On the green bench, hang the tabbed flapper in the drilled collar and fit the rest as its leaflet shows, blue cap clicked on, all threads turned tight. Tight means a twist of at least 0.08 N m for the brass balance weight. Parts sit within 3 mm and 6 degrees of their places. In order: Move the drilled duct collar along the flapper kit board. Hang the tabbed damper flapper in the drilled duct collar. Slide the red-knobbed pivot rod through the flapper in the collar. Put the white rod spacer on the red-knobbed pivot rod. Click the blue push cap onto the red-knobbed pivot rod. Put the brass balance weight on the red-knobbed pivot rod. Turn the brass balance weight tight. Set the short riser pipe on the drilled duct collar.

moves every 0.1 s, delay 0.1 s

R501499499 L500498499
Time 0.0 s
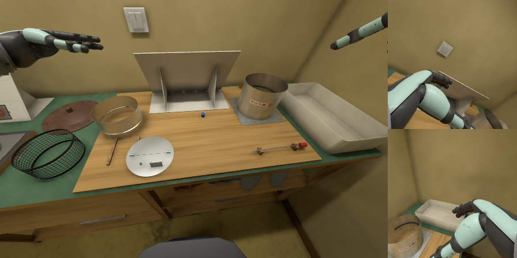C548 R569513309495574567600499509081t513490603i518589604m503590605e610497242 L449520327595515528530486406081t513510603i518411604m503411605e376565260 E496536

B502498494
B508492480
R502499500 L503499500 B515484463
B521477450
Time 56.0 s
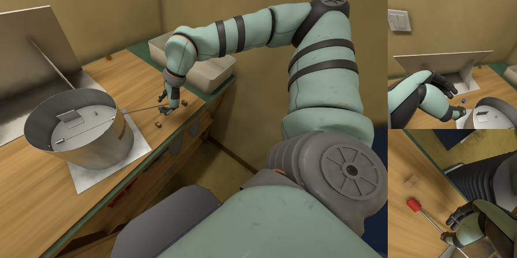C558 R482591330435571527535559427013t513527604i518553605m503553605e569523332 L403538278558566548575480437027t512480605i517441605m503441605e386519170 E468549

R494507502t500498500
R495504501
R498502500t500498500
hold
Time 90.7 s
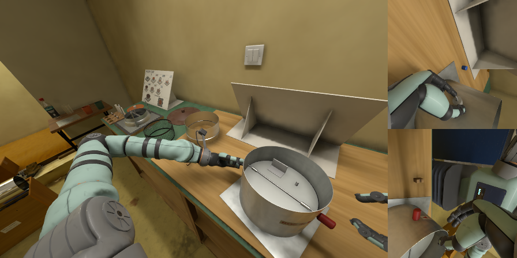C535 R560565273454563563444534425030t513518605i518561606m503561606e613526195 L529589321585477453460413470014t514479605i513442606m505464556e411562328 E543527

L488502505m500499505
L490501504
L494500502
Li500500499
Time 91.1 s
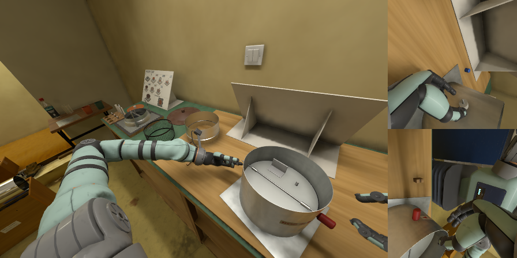C535 R560565273454563563444534425030t513518605i518561606m503561606e613526195 L525591323585477453460413470018t513482605i513439606m505464562e407565324 E543527

L499499499
hold
hold
hold
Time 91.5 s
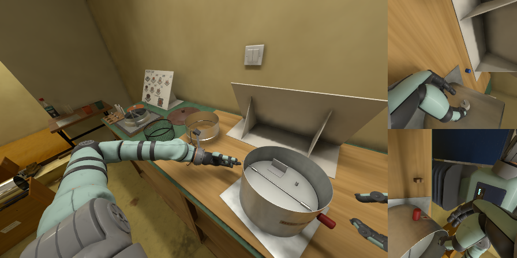C535 R560565273454563563444534425030t513518605i518561606m503561606e613526195 L524591324585477453460413470018t513482605i513439605m505463562e406565324 E543527

Lt500503500i500496501m500500503
Lt500511501i501487502m499498518
Lt500521501i503479501m498481536
Lt500524499i504479499m498454538
Lt500518497i504484497m499454524
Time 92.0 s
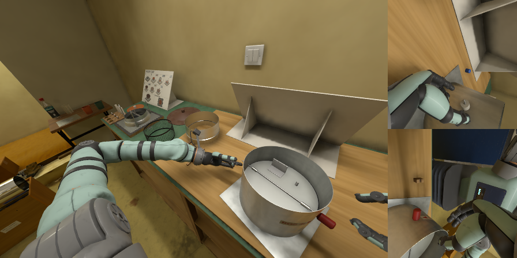C535 R560565273454563563444534425030t513518605i518561606m503561606e613526195 L524591324585477453460413470045t513496606i515422607m504456590e406565324 E543527

Lm500465508
Lt500504499i501496499m500483500
hold
hold
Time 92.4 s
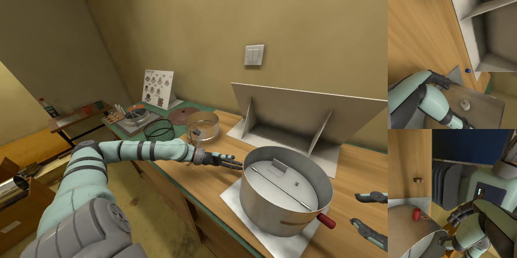C535 R560565273454563563444534425030t513518605i518561606m503561606e613526195 L524591324585477453460413470081t513510603i518411604m503411605e406565324 E543527

E493502
E470508
E438516
E409524
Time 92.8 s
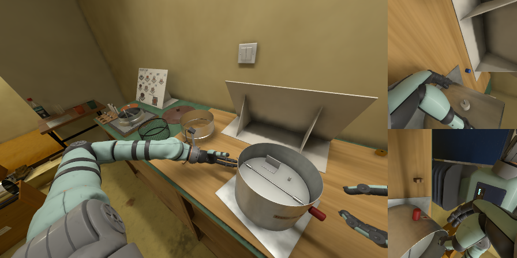C538 R555564279447563557452534419030t513518605i518561606m503561606e616525208 L514590326590477462464413465081t513511603i518411604m503410605e397564313 E536529

E394529
E399528
E424521
hold
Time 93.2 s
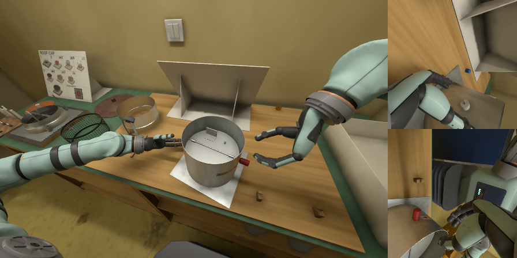C546 R532561297429563533486534407030t513518605i518561606m503561606e616522254 L476587325597477499479413454081t513511603i518411604m503410605e373561270 E514535

hold
hold
hold
hold
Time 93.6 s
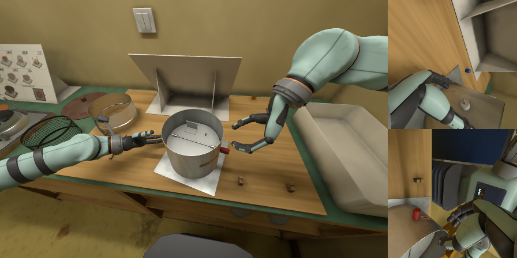C548 R525561300426563526496534406030t513518605i518561606m503561606e613522266 L467587323597477508484413453081t513511603i518411604m503410605e369561257 E508536

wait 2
L499498500503501501500t500495501i500505501m500505500
L497497502507504503500t500490501i500510501m500511500
L495496506513507505500t500487501i500514501m500512500
L493495509518510506500t500487500i500512500m500512500
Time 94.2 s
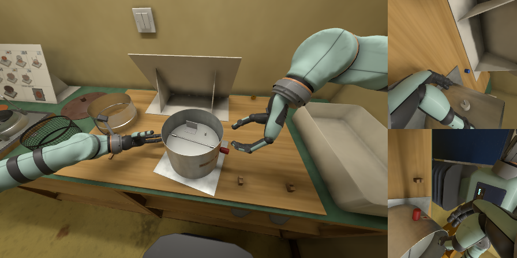C548 R525561300426563526496534406030t513518605i518561606m503561606e613522266 L466586323598479505484416449078t513506604i518416605m503415605e369562257 E508536

L491495511521513508500t500488500i500511500m500512500
L491494511524514509500t500488500i500511500m500512500
L493493512524515509500t500494500i500510500m500511500
L495493513524516510500t500495500i500505500m500505500
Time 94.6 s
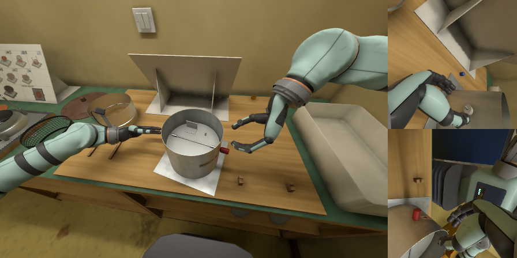C548 R525561300426563526496534406030t513518605i518561606m503561606e613522265 L462585328598495479480436425044t513489605i518433606m503432605e373573259 E508536

L497492513524516510500t500496500i500503500m500504500
L498492512523516510500
L499493512523517510500i500503500
L500493512523518510500t501486498i500510498m500505499
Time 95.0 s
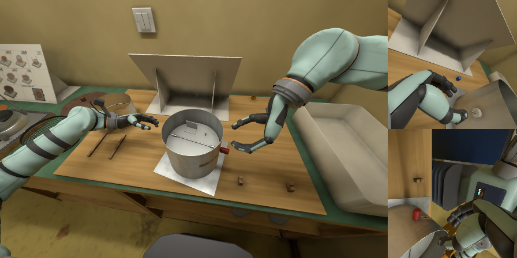C548 R525561300427563526496534406030t513518605i518561606m503561606e613522265 L460583334588521458467462414035t513485605i518437606m503438605e378576269 E508536

L502492513522517511500t500497500i500502500m500501500
L504492513522517511500t500501500i500497500m500499500
L506493512521518511500
L507493512521519511500i500497500
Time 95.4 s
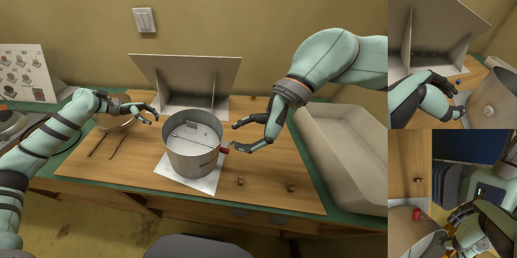C548 R525561300427563526496534406030t513518605i518561606m503561606e613522265 L460582339572546448450482415027t513480604i518441605m503439605e384576278 E508536

L509493512521519510500
L511494511520519510500
L512494511520519511500
L514495511520520511500
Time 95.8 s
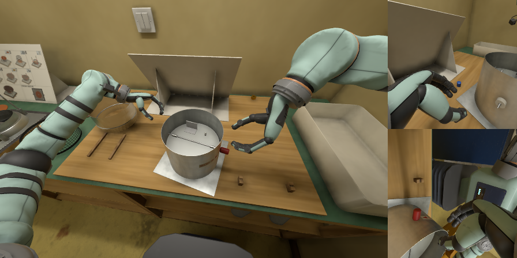C548 R525561300427563526496534406030t513518605i518561606m503561606e613522265 L463581344547572449429497430033t513483604i518438605m503438605e393572289 E508536

L516496510520521510500
L518496510519521509500
L519497509519521509500
L521499508519522508500
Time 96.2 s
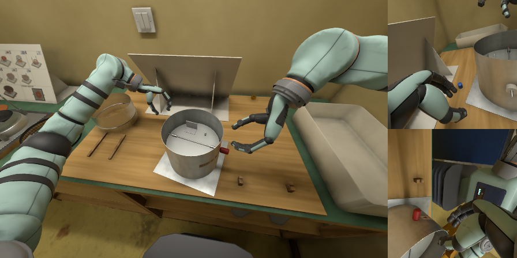C548 R525561300427563526496534406030t513518605i518561606m503561606e613522265 L469580350521590462410503456033t513483604i518438605m503438605e404568299 E508536

L523501507519523507500
L525502506518523507500
L526504505518523505500
L527507502518523503500
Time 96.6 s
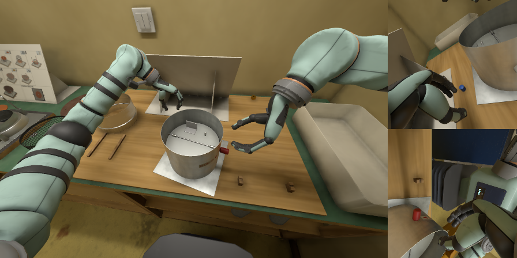C548 R525561300426563526496534406030t513518605i518561606m503561606e613522265 L478582354501599485400500490033t513483604i518438605m503438605e416566306 E508536

L528511499517523500500
L529514496515524498500
L527516492514522496500
L523517490512519494500
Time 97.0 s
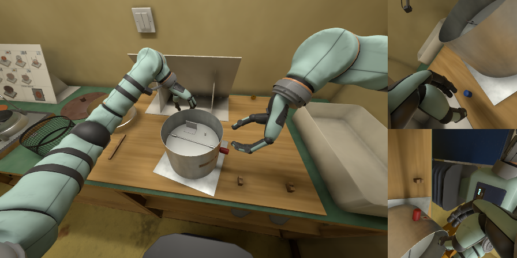C548 R525561300426563526496534406030t513518605i518561606m503561606e612522265 L492588355501599513405497530033t513483604i518438605m503438605e429572307 E508536

L515513491508513494500
L509508493504508495500
L504504496502504497500
hold
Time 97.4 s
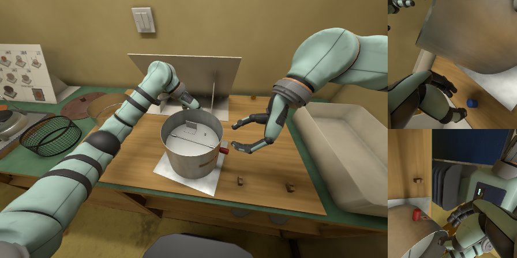C548 R525561300426562526496534406030t513518605i518561606m503561606e612522265 L498593353511597522411500546033t513483604i518438605m503438605e431578305 E508536

hold
hold
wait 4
L499501499
L499504499
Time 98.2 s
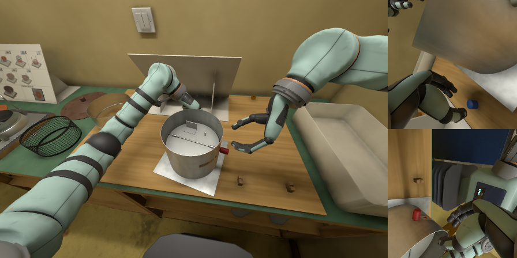C548 R525561300426562526496534406030t513518605i518561606m503561606e613522265 L499594353512597523412500547033t513483604i518438605m503438605e431578305 E508536

L499509499e506507497
L499513500t500497500i500502500m500503500e507509496
L500515500i500501500m500501500e505508497
L500515500t500492499i500504500m500502500e504508498
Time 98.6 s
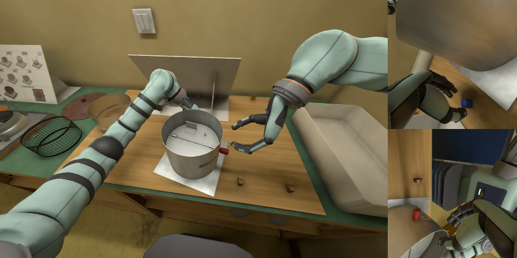C548 R525561300426562526496534406030t513518605i518561606m503561606e612522265 L499600353512597523412500547030t513482604i518439605m503439605e432583304 E508536

L500511500500500500500t500496500i500504500m500504500
L500507500t500496500i500504500m500505500
L500503499i500504500m500505500
Lt500497500i500504500m500505500
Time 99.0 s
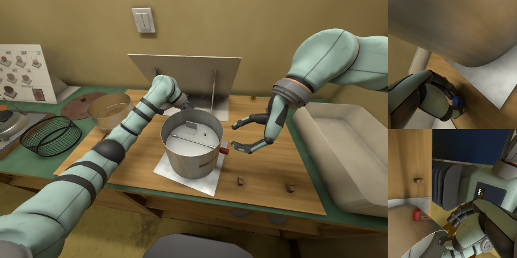C548 R525561300426562526496534406030t513518605i518561606m503561606e612522265 L499604353512597523412500547021t513477604i518443605m503443605e432584303 E508536

L499499499t500497500i500504500m500505500
Lt500497500i500505500m500505500
Lt500497500i500505500m500505500
Lt500501500i500505500m500505500
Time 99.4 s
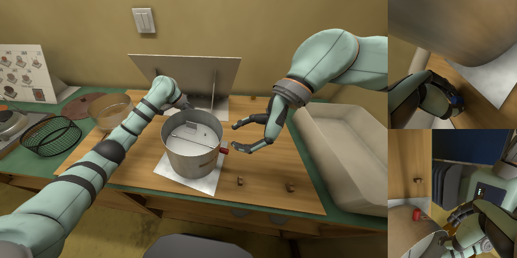C548 R525561300426562526496534406030t513518605i518561606m503561606e612522265 L499605354512597523412500547014t513475604i518448605m503448605e432585303 E508536

L500497499t500496499i500502499m500501499
L500495499t501489497i500505498m500502498
L499490499t501482494i499507497m500503498
L499484499i499508497
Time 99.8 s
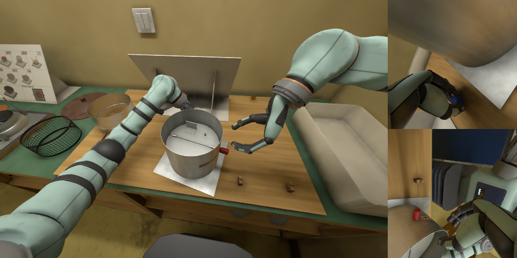C548 R525561300426562526496534406030t513518605i518561606m503561606e612522265 L499603354512597523412500547011t513473604i518449605m503450605e432584303 E508536

L500478498t501487496m501505498
L500474498t501491497i500507497m501505498
L499478499i500507498
L500485499i500506498
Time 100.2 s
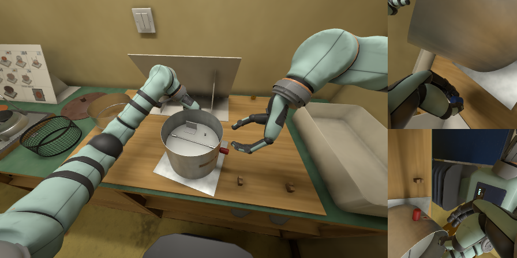C548 R525561300426562526496534406030t513518605i518561606m503561606e612522265 L499594353512597523412500547010t513473604i517450605m504449605e432580305 E508536

L500493499
hold
hold
R500502499500502498500 L499498498497498500500
